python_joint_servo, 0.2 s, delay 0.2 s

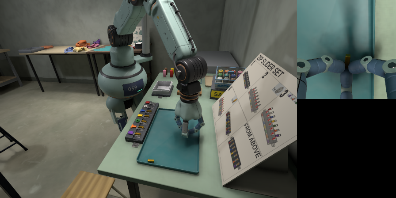R joints 5 49 83 1 41 -8, 565 -51 23, 0 0 -100, 100 4 0, 4, tips 0 -11 133, 9 7 133, -6 3 131. Torso joints 288. Base. Camera 878 -403 433, -75 46 -48, 56 82 -8
arm.servo_j([0.086, 0.862, 1.442, 0.017, 0.716, -0.135])
arm.gripper.move(0.004)
arm.move_thumb(0.000, -0.011, 0.133)
arm.move_index(0.009, 0.007, 0.133)
arm.move_middle(-0.006, 0.003, 0.131)
torso.move(0.288)
base.move(0.000, 0.000, 0.000)

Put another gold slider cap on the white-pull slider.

arm.servo_j([0.093, 0.667, 1.767, 0.019, 0.586, -0.689])
arm.gripper.move(0.000)
arm.move_thumb(0.000, -0.010, 0.132)
arm.move_index(0.007, 0.004, 0.131)
